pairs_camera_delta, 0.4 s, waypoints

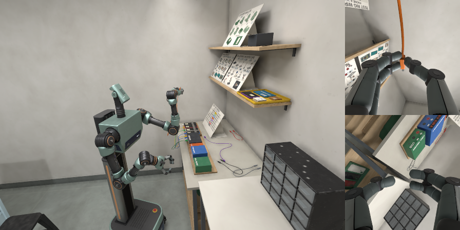R -2 359 1260, 74 37 56, 20 -92 35, 24, tips 0 -21 130, 12 20 131, -12 20 131. L 66 -236 1672, 31 -30 90, -90 -40 18, 3, tips 0 11 145, 12 -9 146, -12 -9 147. Base. Camera 1800, -8 -93 -35

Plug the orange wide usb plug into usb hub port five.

R: position x=+2 y=-1 z=+3 rotation rx=-0.2 ry=+0.0 rz=+0.1 grip=+1 thumb thumb_x=+0 thumb_y=+0 thumb_z=+0 index index_x=+0 index_y=+0 index_z=+0 middle middle_x=+0 middle_y=-1 middle_z=+0 | L: position x=+3 y=+0 z=+5 rotation rx=-0.2 ry=+0.0 rz=+0.1 grip=-3 thumb thumb_x=+0 thumb_y=-13 thumb_z=-6 index index_x=+0 index_y=+10 index_z=-4 middle middle_x=+0 middle_y=+11 middle_z=-5 | base forward=+0 left=+1 turn_left=-0.1
